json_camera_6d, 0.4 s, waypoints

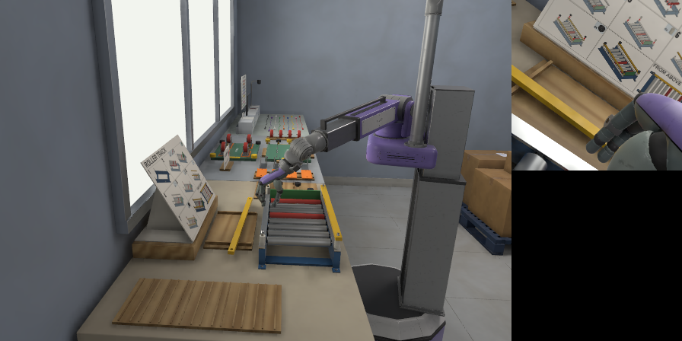R 48 119 1407, -2 98 19, -100 -3 8, 23, tips 15 29 122, 21 67 123, 4 67 123, -13 67 120, -27 69 108. Base. Camera 633, 1 -96 -29
{"arm": {"position": [0.048, 0.119, 1.407], "rotation": [-0.082, 0.189, -0.979, -0.997, -0.032, 0.077], "gripper": 0.023, "thumb": [0.015, 0.029, 0.122], "index": [0.021, 0.067, 0.123], "middle": [0.004, 0.067, 0.123], "ring": [-0.013, 0.067, 0.120], "little": [-0.027, 0.069, 0.108]}, "base": [0.000, 0.000, 0.000]}

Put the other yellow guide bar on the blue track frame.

{"arm": {"position": [-0.051, 0.145, 1.428], "rotation": [-0.123, 0.183, -0.975, -0.992, -0.045, 0.117], "gripper": 0.024, "thumb": [0.015, 0.028, 0.122], "index": [0.021, 0.067, 0.123], "middle": [0.004, 0.067, 0.123], "ring": [-0.013, 0.068, 0.119], "little": [-0.027, 0.069, 0.108]}, "base": [0.000, 0.000, 0.000]}
